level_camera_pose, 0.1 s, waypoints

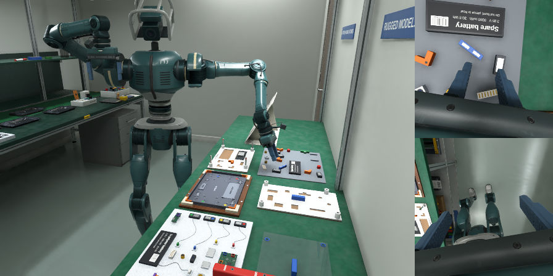R -425 151 1235, 0 100 0, -100 0 3, 110. L 336 546 1326, 36 92 -17, -42 0 -91, 40. Base. Camera 616, 0 32 95, 100 0 0
R394538559500600500400500503110 L584636581536592483458500409040 B500500500

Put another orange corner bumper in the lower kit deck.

L604639574535592480453499412040
